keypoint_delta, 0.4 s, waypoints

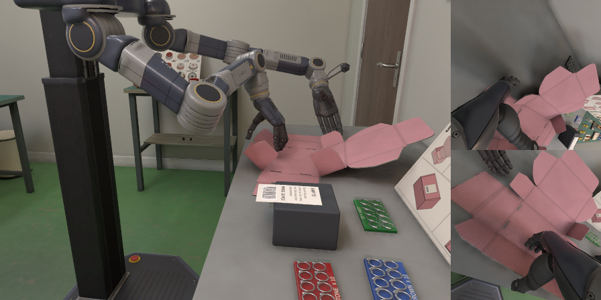R 114 316 1023, -31 95 10, 90 33 -28, 78, tips 15 -1 125, 21 92 126, 4 92 125, -12 92 122, -28 93 108. L 342 255 1127, -25 15 -96, -44 -90 -2, 96, tips 15 36 106, 21 -130 107, 4 -130 108, -13 -131 104, -31 -125 83. Base. Camera 1158, 0 32 95, 100 1 0

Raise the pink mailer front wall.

R501518500513505496488496504t500508499i500492500m500492500r500493500l500494501 L500500500t500500500i500500500m500500500r500501500l500500500 B500500500
